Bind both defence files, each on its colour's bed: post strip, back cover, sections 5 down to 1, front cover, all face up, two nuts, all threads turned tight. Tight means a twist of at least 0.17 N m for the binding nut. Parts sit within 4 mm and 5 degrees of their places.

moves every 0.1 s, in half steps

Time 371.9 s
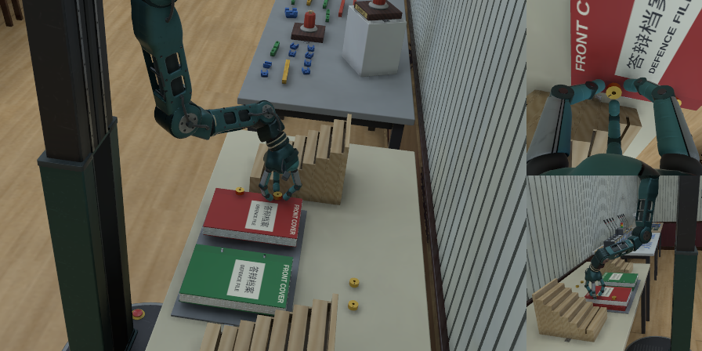C535 R529771618499600500404499530033t500475652i522513653m479512652e463694584

R500502500502406499500
R499502498502416499500
R501502497502428499500
R502500499501456497500
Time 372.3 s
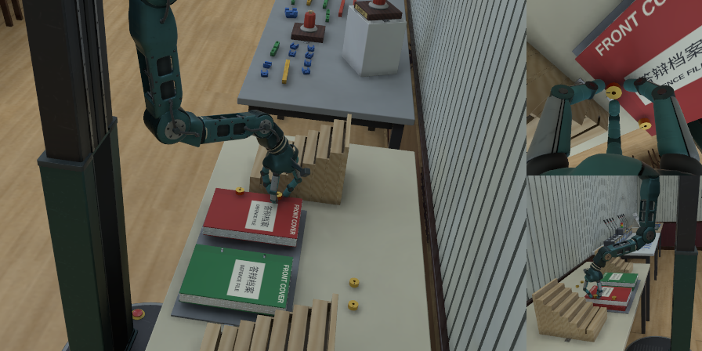C535 R528771618499600500405499468033t500475652i522513653m479512652e458694579

R502500499
hold
hold
R500500500500508500500t500502501i496498500m502499501
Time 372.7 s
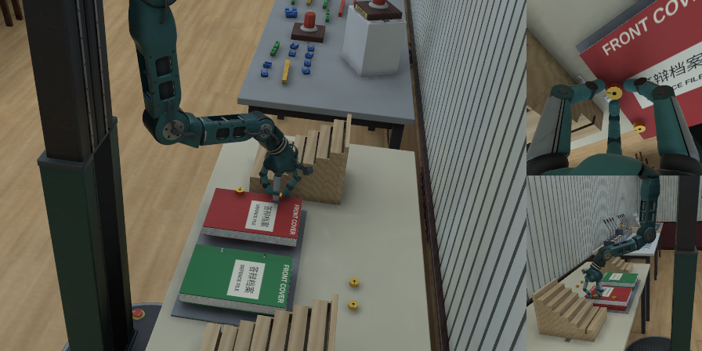C535 R529771618500600500407500462033t500475652i522513653m479512652e458694579

R500500500500518500500t500504501i495497500m503498501
R500500500501538502500t500504500m504498500
R500500500501558502500t500501499i498499499m502499499
R500500500498578501500t500507497i492495496m509495496
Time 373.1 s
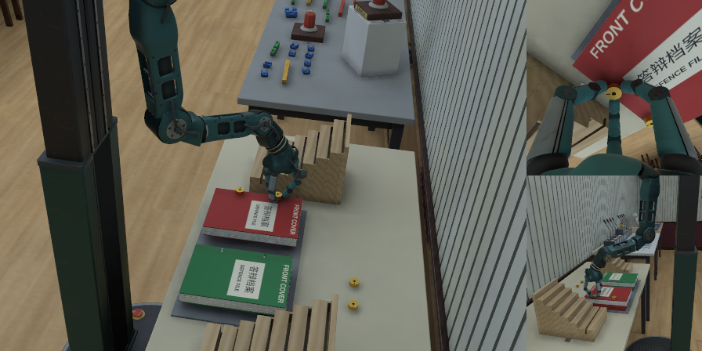C535 R529771617499600500400499494025t500478652i517510652m482510652e459694580

R500500500498590501500t500502500i499499500m502499500
R501500502500602500500t500504499i494497498m505497498
R501500502500614500500t500511495i486492492m514492492
R501500502498620501500t500518491i477487485m523487485
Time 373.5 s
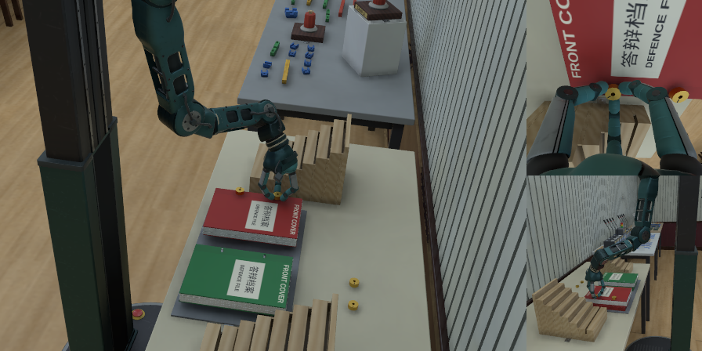C535 R528771618499600501424499564019t500481651i514508651m485509651e466693587

R503500501498622501500t500515492i482489488m519489488
R503498501498622501500t500513493i484491490m517490490
R502498499500624500500t500513494i485491491m516491491
R502498499501624502500t500512494m515491491
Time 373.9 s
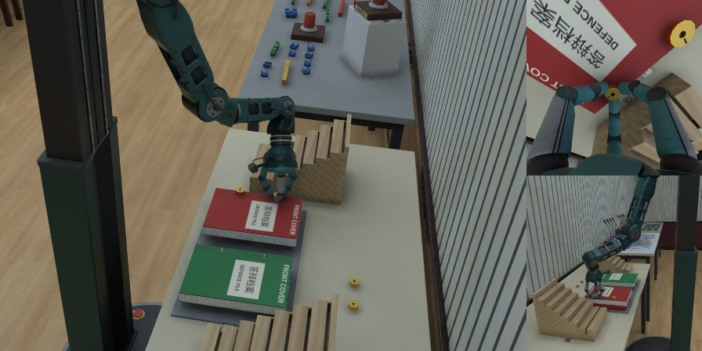C535 R529771618501600500501500600018t500481651i514508651m485508651e479688597

R500498500501624502500t500513494m516491491
R500498500501622502500
R499498498501624502500
R499498498501624502500
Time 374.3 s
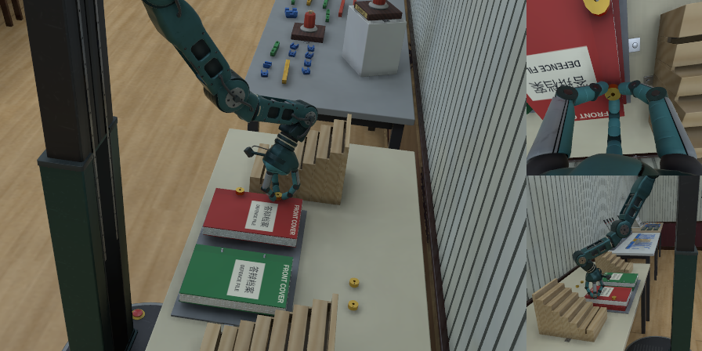C535 R529771618500600500579500562018t500481651i514508651m485508651e491683600

R497498499501622502500
R497498499501622502500
R497498499502622499500
R497498499502622499500
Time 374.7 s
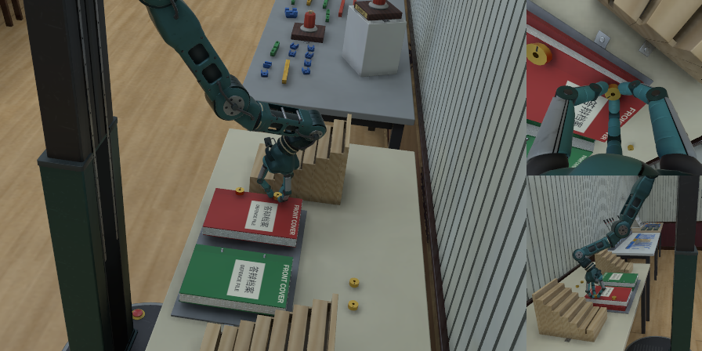C535 R529771617500600499598500479018t500481651i514508651m485509651e492684593

R496498501502624499500
R496498501502624499500
R496498501502624499500
R496498501502622499500t500512494i486492492m515491491
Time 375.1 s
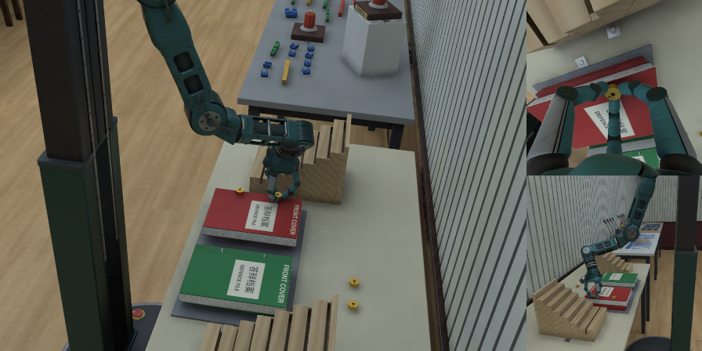C535 R529771617499600499545500411018t500481651i514508651m485509651e480690585

R496498501502624499500
R497498503501620497500
R497498503499616498500
R497498503499608498500
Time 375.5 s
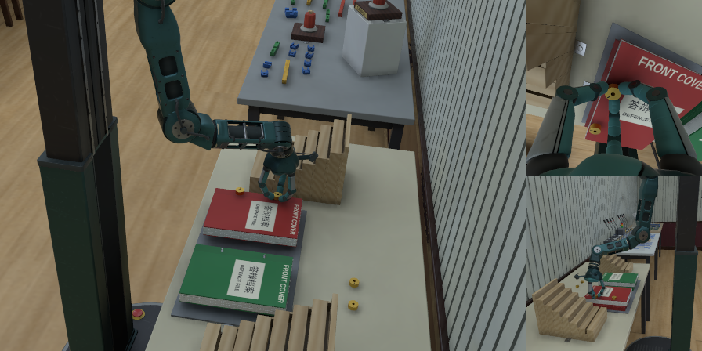C535 R529771617498600499463499407018t500481651i514508651m485508651e465694581

R499498503500596496500
R499498503500586496500
R500496504501570497500
R501496504501540497500t500513494i485491491m515491491
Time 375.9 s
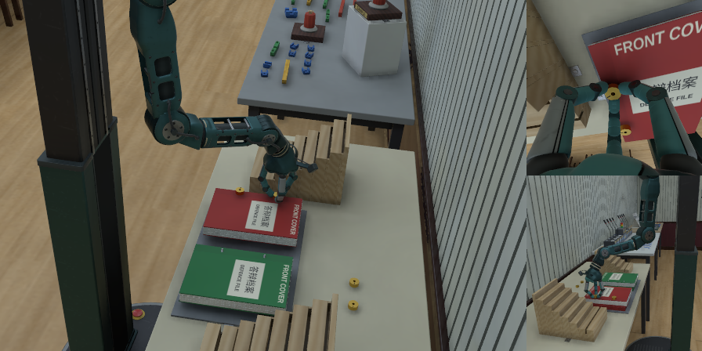C535 R528771617498600500419499441018t500481651i514508651m486508651e459694579

R501496504499514496500
hold
R501496504499500498500
hold
R501496504501498497500t500508497i490494495m510494495
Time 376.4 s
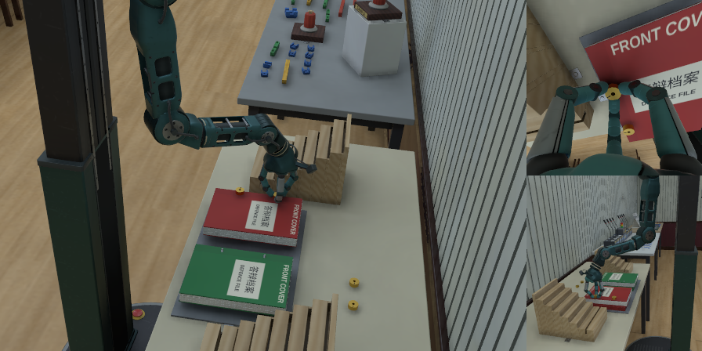C535 R528771617499600500417499444018t500481651i514508651m486508651e458694579

R501496504501490497500t500502499i498499499m502498499
R501496504499478498500t500499500i501500500m499500500
R501496502499456498500t500499500i501501500m499501500
R503496501499436498500t500498500m498501500
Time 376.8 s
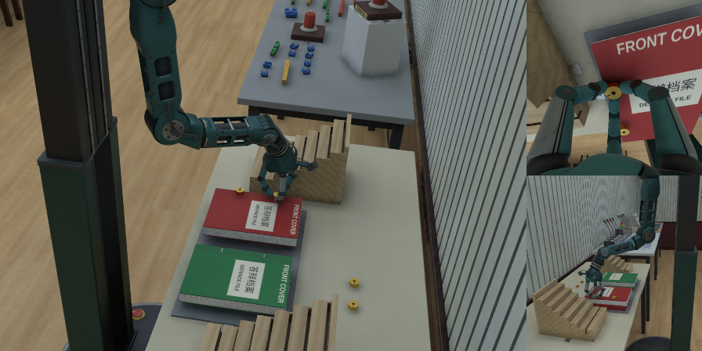C535 R528771617499600500428499431022t500479652i516510652m485509651e459694579

R503496501502416499500t500498500i501500499m497502500
R503498501502404499500t500498499
R503500501502392499500t500499500
R502500499500382500500t500501500
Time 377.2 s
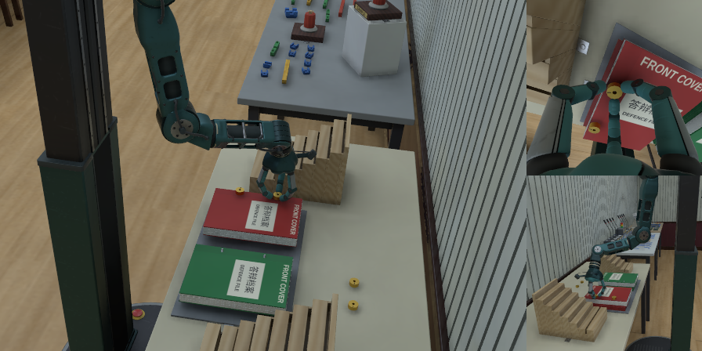C535 R528771618500600500486500401026t500477651i518510651m482510651e466694581

R503498501500378500500t500501500
R503500501500378500500
R500500500500378500500t500499500i502501500m499501500
R500500500501376502500
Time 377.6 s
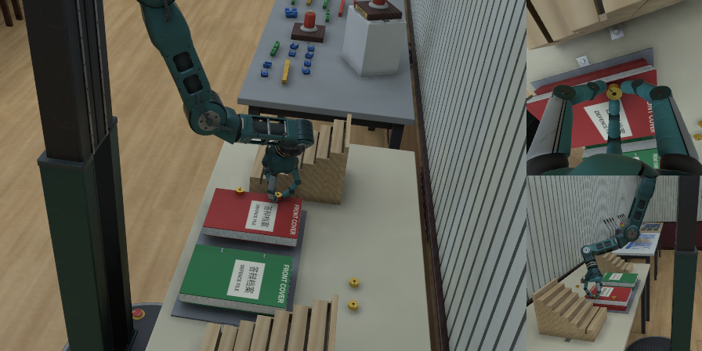C535 R529771618501600500568500427026t500478651i518510651m482511651e482689586

R500500500499378503500i503502501m498501501
R500498500498378501500t500498501m498501501
R500498500500378500500i502501501m498501501
R498500501500378500500
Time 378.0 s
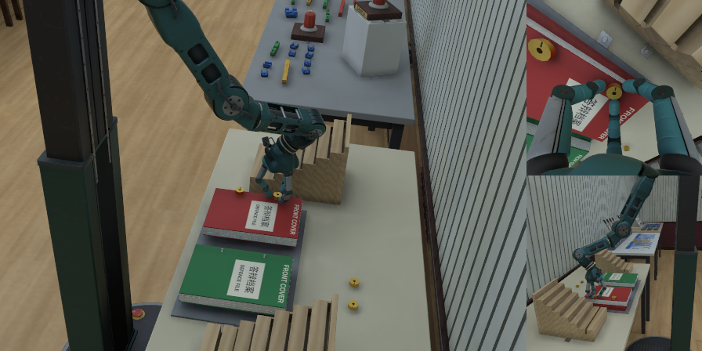C535 R529771617500600500600500506031t500476652i520512652m480512652e493683594

R499500503500378500500
R499500503500378500500
R500500500500378500500
R497500499499378498500
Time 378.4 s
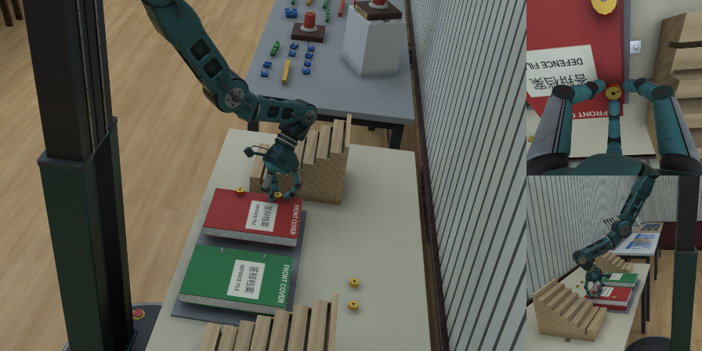C535 R529771618499600501558500581032t500475652i521512652m479512652e490683600

R498500501499378498500
R497500499499378498500
R499500498500378500500
R499500498500378500500
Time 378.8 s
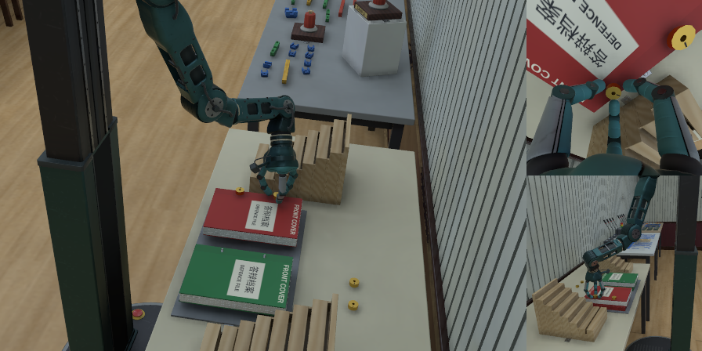C535 R529771618499600501474499596032t500475652i521512652m479512652e477689595

R500500500499378498500
R497500499501378497500
R497500499502382499500
R499500498502386499500
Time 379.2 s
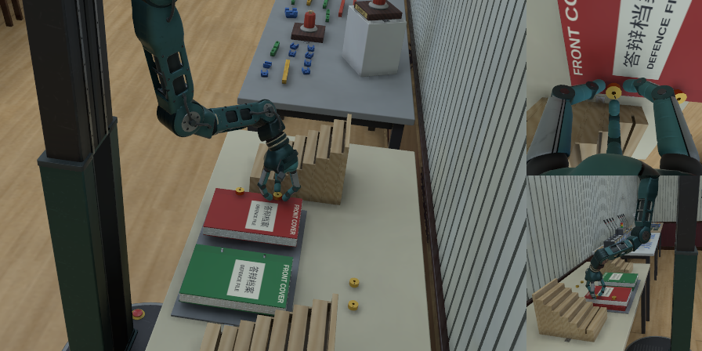C535 R529771618499600500409499541032t500475652i521512652m479512652e464694585

R500502500502396499500
R500502500502410499500
R500502500502418499500
R502502499501440497500
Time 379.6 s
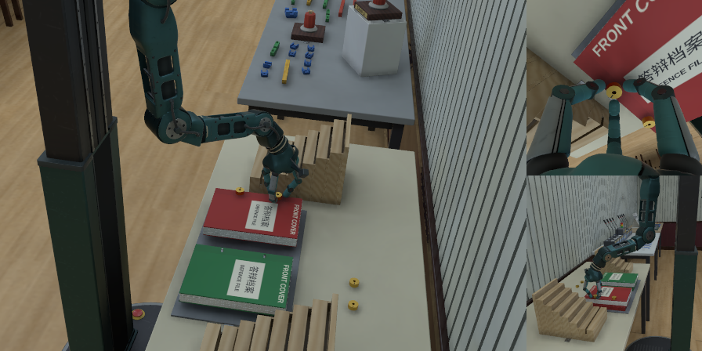C535 R528771618499600500403499474032t500475652i521512652m479512652e458694580

R501500497499470498500
hold
R500500500500498500500
hold
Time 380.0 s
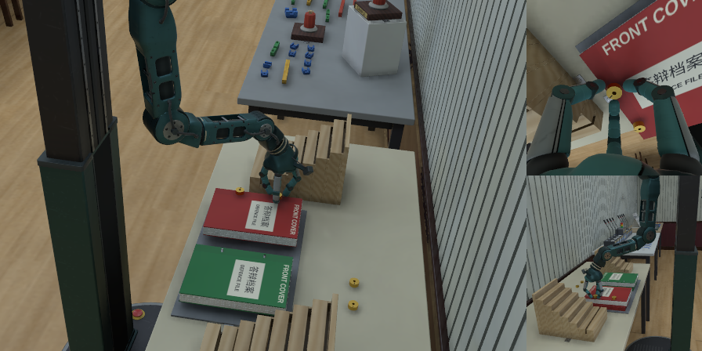C535 R529771618500600500408500461032t500475652i521512652m479512652e458694579

hold
R499500498500508500500t500505500i496498500m504498500
R499500498500520500500
R500500500500538500500t500505500
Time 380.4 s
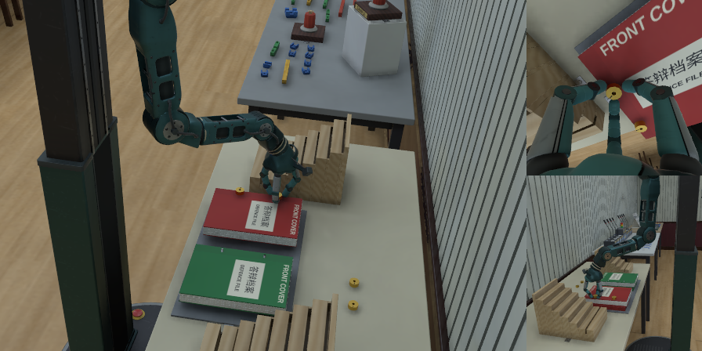C535 R529771617500600500406500467027t500479652i519511652m481511652e458694579

R500500500501558502500t500503499i497498499m503498499
R500500500500578500500t500509496i490494495m510494495
R500500500498592501500t500512494i485492492m515492492
R501500502498602501500t500512494
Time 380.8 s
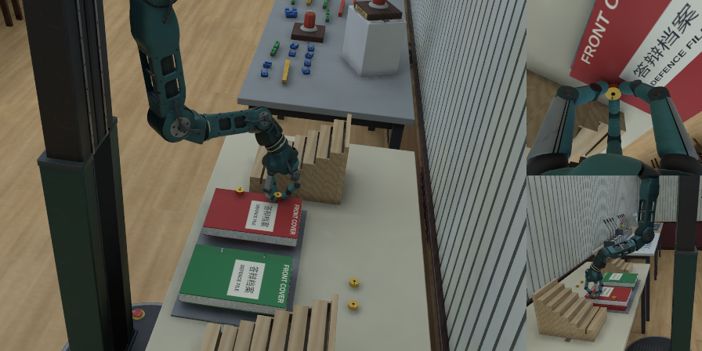C535 R529771617499600500402499519019t500481652i515509651m485509651e461694582

R501500502500612500500t500512494m514492492
R501498502500620500500i487492493
R501498502500624500500t500512494i486492492m514491492
R503498501498624501500t500513494
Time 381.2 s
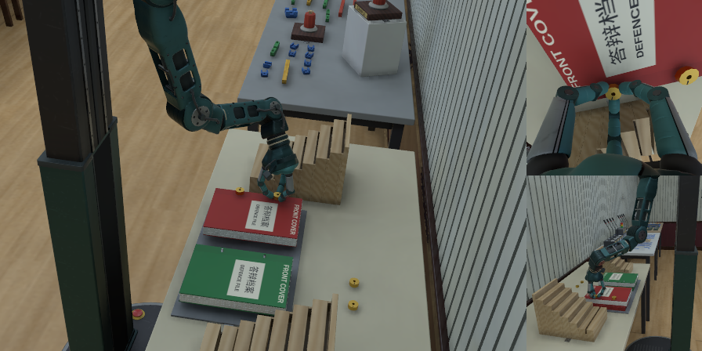C535 R529771618500600501448499586018t500482651i515508651m485509651e472691592

R502498499498624501500
R502498499501622502500
R500498500501622502500
R500498500501624502500
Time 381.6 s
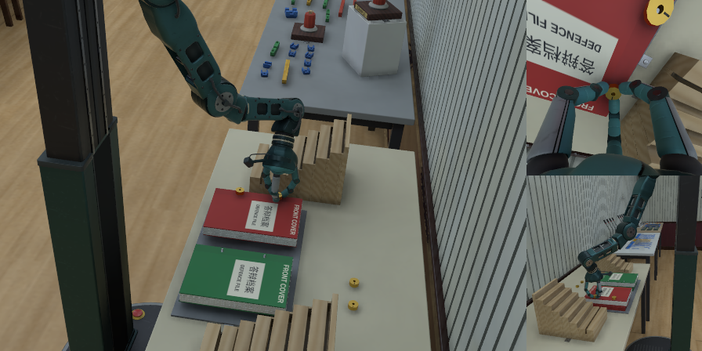C535 R529771618500600500534500594018t500482651i515508651m485509651e486685600

R500498500501624502500
R499498498501622502500
R499498498500622500500
R499498498500622500500
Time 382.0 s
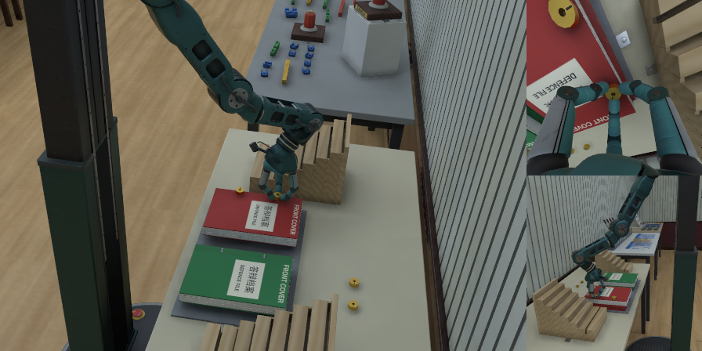C535 R529771618500600500594500533018t500482651i515508651m485509651e494682597

R497498499500622500500
R497498499501622502500
R497498499502622499500t500512495i487492493m514491492
R497498499502622499500
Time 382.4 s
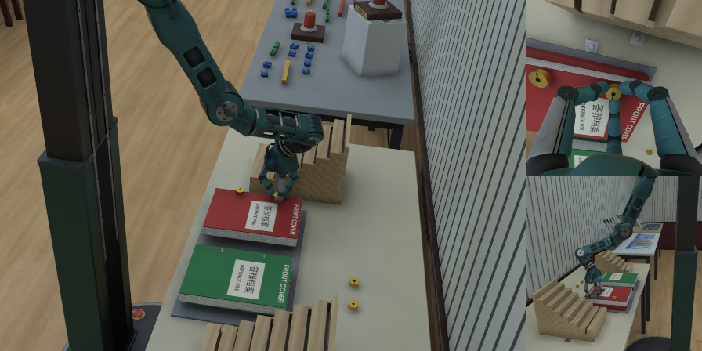C535 R529771617499600500585500448018t500482651i515508651m485509651e487687589

R498498501500622500500
R498498501500624500500t500511494i488492493m513491492
R498498501499624498500t500511495i489493494m512492493
R498498501499620496500t500510495i489493494m511492493
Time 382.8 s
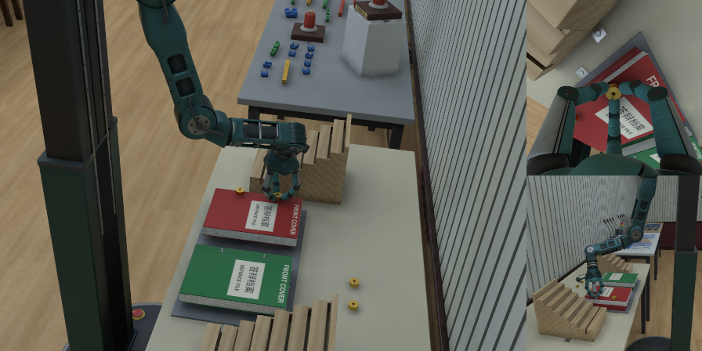C535 R529771617498600499513500401018t500482652i515509651m485509651e472692582

R498498501499616496500i489493494m511492494
R498498501500608496500i489493494m511492494
R499498503500594496500t500511495i489493494m511492494
R501498502499584498500i489493494m511492494
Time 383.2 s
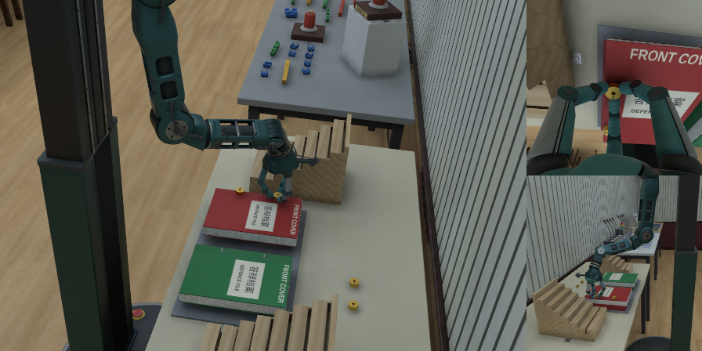C535 R528771617498600500441499420018t500481652i515509651m486508651e460694579

R501498502499570498500i489493494m510492494
R503498501499542496500i489493494m510492494
Ri489493494m510492494
R503496501i490493494m510492494
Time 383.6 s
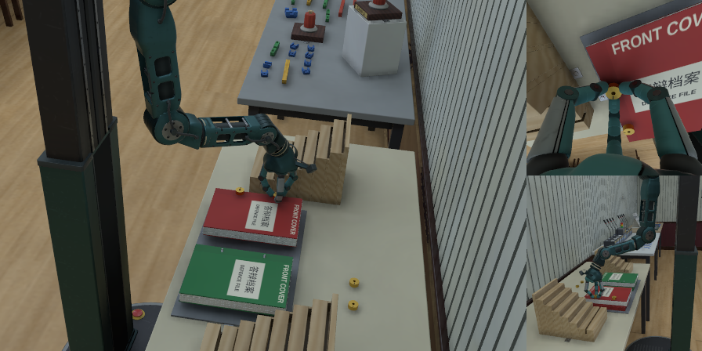C535 R528771617499600500418499443018t500481652i515509651m486508651e458694579

Ri490493494m510492494
Ri490492494m509492494
R503498501500498500500t500507496i493495496m506495496
R503498501500492500500t500502499i498499499m502499499
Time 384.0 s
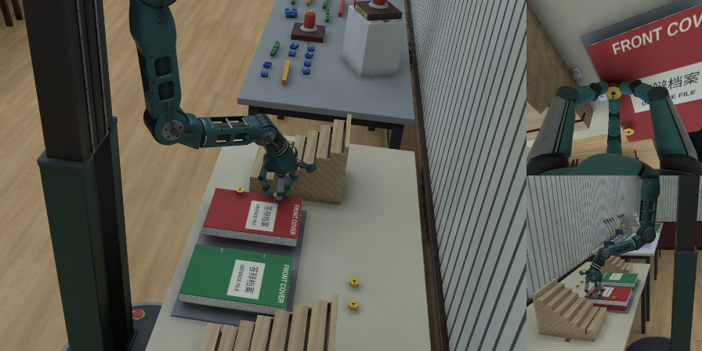C535 R528771617499600500419499442019t500481652i515509651m486508651e458694579

R503496501500480500500t500499500i501500500m499500500
R503496501500458500500t500499500i501501500m499501500
R502496499502438499500t500498500i501501500m498501500
R500498500502418499500t500497500i501501500m498501500
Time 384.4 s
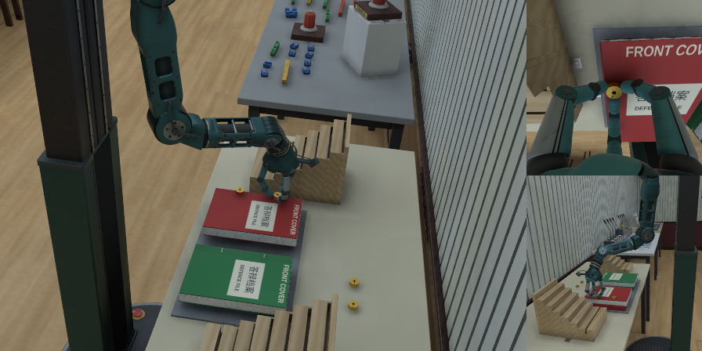C535 R529771617499600500443500418024t500479652i517510652m483510651e460694579

R500500500500402500500t500497500i502501499
R500500500500394500500
R502500499502392499500i502501500m498501500
R502500499502392499500t500499500i502501501m497502500
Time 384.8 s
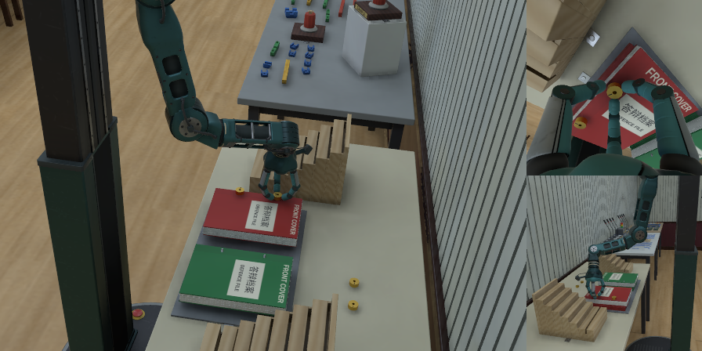C535 R529771618500600500515500401028t500476652i519511651m482511651e470693582

R502500499500392500500m497502501
R500500500498392501500i502501501
R500500500498392501500t500499501m498501501
R500500500500392500500
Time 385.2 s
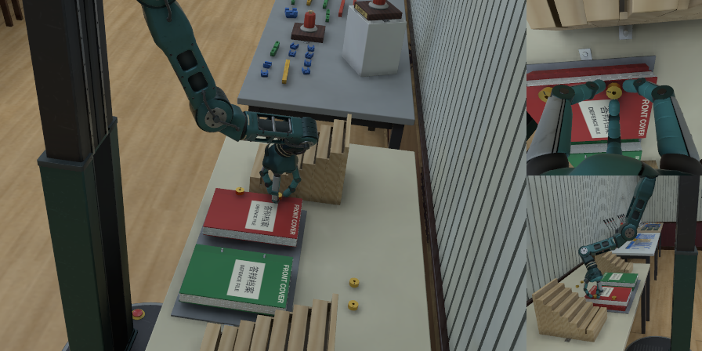C535 R529771617500600500581500441032t500475652i521512652m479512652e483689586

R501500502501392502500
R501500502501392502500
R501500502500392500500
R498502501500392500500
